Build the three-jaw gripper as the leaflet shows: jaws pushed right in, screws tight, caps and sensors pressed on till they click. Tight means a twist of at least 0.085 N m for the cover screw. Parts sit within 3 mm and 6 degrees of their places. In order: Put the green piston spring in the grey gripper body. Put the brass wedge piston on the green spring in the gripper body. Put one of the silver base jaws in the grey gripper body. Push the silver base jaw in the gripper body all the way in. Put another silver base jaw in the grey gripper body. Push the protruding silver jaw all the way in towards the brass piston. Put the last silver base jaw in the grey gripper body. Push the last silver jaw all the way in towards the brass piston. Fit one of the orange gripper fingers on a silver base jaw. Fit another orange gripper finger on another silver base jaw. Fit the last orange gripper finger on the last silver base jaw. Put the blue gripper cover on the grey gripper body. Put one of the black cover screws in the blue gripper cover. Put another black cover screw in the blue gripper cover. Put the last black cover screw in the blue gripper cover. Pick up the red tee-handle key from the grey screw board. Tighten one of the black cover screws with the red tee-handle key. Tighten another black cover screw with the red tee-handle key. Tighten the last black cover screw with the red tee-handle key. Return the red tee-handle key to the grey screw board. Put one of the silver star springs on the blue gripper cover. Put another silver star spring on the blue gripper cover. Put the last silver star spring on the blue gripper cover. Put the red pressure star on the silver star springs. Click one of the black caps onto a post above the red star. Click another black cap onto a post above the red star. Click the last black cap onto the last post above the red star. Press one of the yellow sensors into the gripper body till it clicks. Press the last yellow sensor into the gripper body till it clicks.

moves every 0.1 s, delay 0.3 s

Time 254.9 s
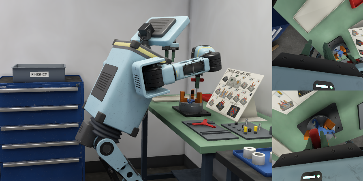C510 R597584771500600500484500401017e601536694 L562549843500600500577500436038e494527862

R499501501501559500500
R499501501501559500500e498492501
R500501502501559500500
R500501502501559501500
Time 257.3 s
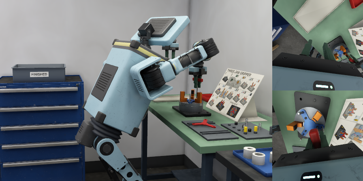C510 R597583772500600500582500557017e595519695 L562549843500600500577500436038e494527862

R500500501500454500500
R499500501500447500500e503507500
R499500500500446499500
R499499500500445499500
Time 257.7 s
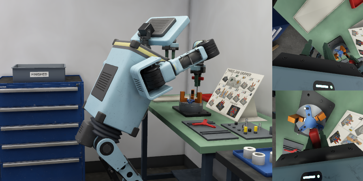C510 R597582772499600500547500588017e596522695 L562549843500600500577500436038e494527862

R499500500500445500500
R500500500500445500500
R499501500500446500500
R499500499500446500500
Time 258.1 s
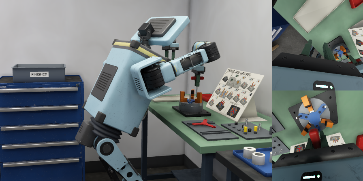C510 R597582772500600500467500594017e598525695 L562549843500600500577500436038e494527862

R499500499500445500500
R499500499500445500500
R499501499500445500500e502506500
R500500499500446500500
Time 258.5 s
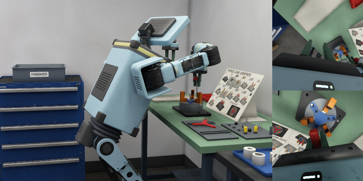C510 R596582772499600500409499541017e599529695 L562549843500600500577500436038e494527862

R500499499500446500500
R500500499500445500500
R501500499500445499500
R501500499500446499500
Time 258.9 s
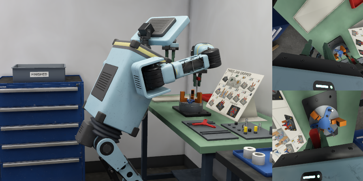C510 R596582772499600500404499471017e600531695 L562549843500600500577500436038e494527862

R501501499499446500500
R501500500499445500500e500502501
R501500500500445500500
R501500500500446500500
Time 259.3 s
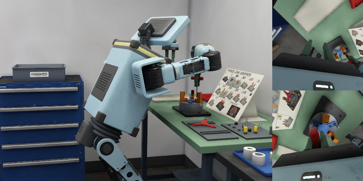C510 R597582771500600500465500406017e601536695 L562549843500600500577500436038e494527862

R501500500500446500500
R501500501500445500500
R500500500499447500500
R500500500499455500500
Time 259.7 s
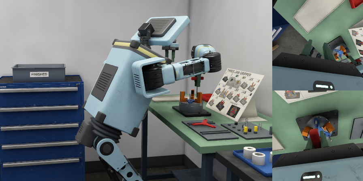C510 R597582771500600500536500407017e601537695 L562549843500600500577500436038e494527862

R500500501500466500500
R500503501500482500500
R500506500500494500500
R500507500
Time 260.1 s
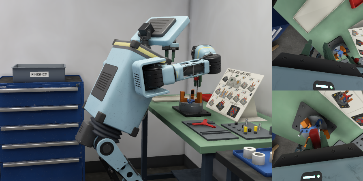C510 R597582771500600499588500453017e601539695 L562549843500600500577500436038e494527862

R500506500500504500500
R500504500500525500500
R500502499500547500500
R499502499500557500500e500494497
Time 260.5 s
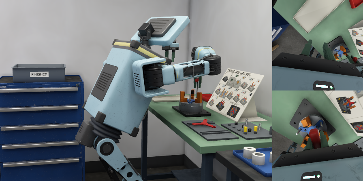C510 R597584772499600500592500461017e602541695 L562549843500600500577500436038e494527862

R499502499500559500500
R499502500500560500500
R499501500500560500500
R499501500500560500500
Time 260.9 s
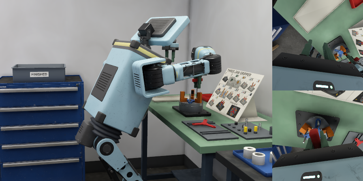C510 R597584771500600500539500408017e601538695 L562549843500600500577500436038e495527862

R499501500500560500500
R499501501500559500500
R499501501500559500500e499492500
R499501501501559500500
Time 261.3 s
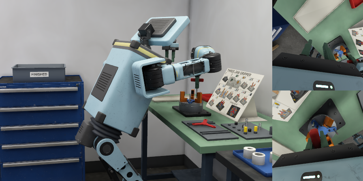C510 R597584771500600500462500407017e601537695 L562549843500600500577500436038e495527862

R499501501501559500500
R500501502501560501500
R500501502500559501500
R500501502500559500500e497491501
